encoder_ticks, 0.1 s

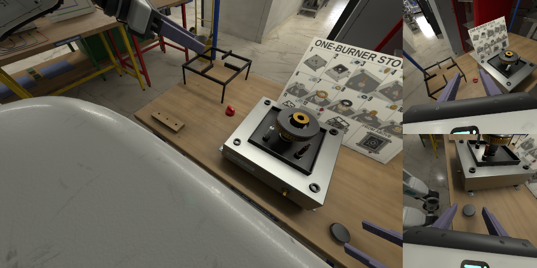R joints 100 88 -126 118 -55 39 -70, 378 -244 856, 22 68 -70, 95 -31 -1, 76. L joints 89 102 -69 127 -76 51 -1, 455 338 1116, 73 -38 -56, -46 -89 0, 59. Torso joints 341. Base. Camera 127 46 1301, 46 37 -81, 63 -78 0
3188,3047,611,3385,1425,2491,1246,76,3066,3213,1266,3494,1185,2624,2035,59,341,0,0,2048

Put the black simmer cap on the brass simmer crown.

3163,3019,601,3377,1436,2451,1229,76,3065,3211,1266,3494,1183,2625,2037,59,341,0,0,2048
